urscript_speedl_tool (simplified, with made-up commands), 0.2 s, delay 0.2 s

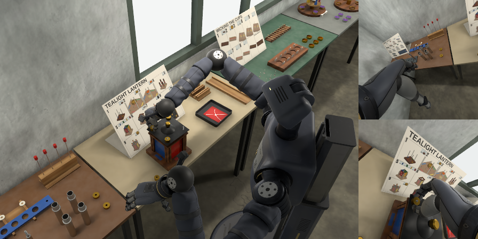R -123 1101 1071, 0 100 0, -53 0 85, 17, tips 14 29 124, 24 62 125, 6 61 125, -9 40 58, -21 40 52. L -95 939 571, 0 100 0, 97 0 -26, 96, tips 15 12 123, 21 -106 124, 4 -106 125, -13 -107 122, -28 -104 102. Base. Camera 1287, 0 70 71, 100 0 0

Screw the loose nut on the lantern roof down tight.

right: speedl(in_tool([0.003, 0.003, 0.000, 0.00, 0.00, 0.48]), a=5)
right: rq_move(248)
right: set_thumb([0.000, 0.000, 0.000])
right: set_index([0.000, 0.000, 0.000])
right: set_middle([0.000, 0.000, 0.000])
right: set_ring([0.000, 0.000, 0.000])
right: set_little([0.000, 0.000, 0.000])
left: speedl(in_tool([0.000, 0.000, 0.000, 0.00, 0.00, 0.00]), a=5)
left: rq_move(0)
left: set_thumb([0.000, 0.000, 0.000])
left: set_index([0.000, 0.000, 0.000])
left: set_middle([0.000, 0.000, 0.000])
left: set_ring([0.000, 0.000, 0.000])
left: set_little([0.000, 0.000, 0.000])
set_base([0.000, 0.000, 0.00])
